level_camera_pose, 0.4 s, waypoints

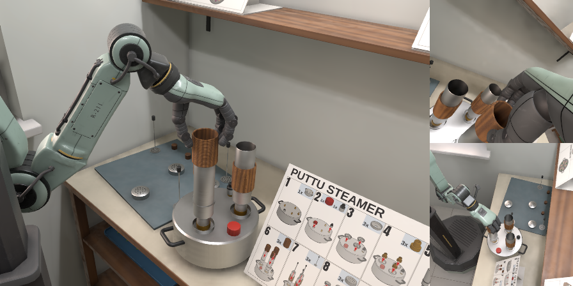R -12 392 724, 12 99 4, 92 -12 36, 51, tips 19 22 148, 28 91 150, 5 93 149, -16 86 146. Base. Camera 752, 2 49 87, 100 -3 0
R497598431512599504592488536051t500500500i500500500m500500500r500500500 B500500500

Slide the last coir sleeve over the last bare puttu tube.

R497611431512599504592488536036t502524495i499485497m500491498r500501500
